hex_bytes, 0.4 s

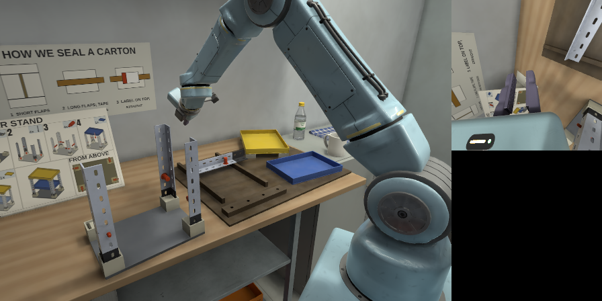R -137 258 895, -28 69 67, 68 64 -37, 18. Base. Camera 480, 0 38 93, 100 1 0

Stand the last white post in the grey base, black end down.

90F971999582AA07A8BFF800800800
